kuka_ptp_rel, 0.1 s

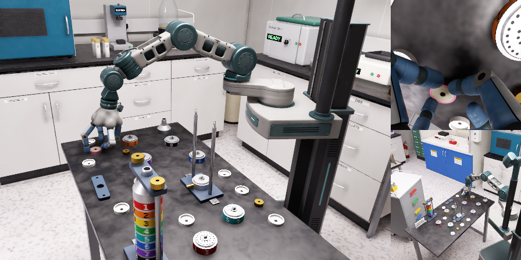R joints 16 -33 61 65 -2 43 -95, 741 121 9, 17 8 -98, -40 92 0, 47, tips 0 -33 128, -3 0 147, 0 33 127, -57 0 159. Torso joints 579. Base. Camera 539 1200 573, -11 -90 -42, -99 11 4

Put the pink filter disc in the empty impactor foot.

PTP_REL {A1 0.00, A2 -0.01, A3 -0.13, A4 0.01, A5 0.00, A6 0.11, A7 0.01}
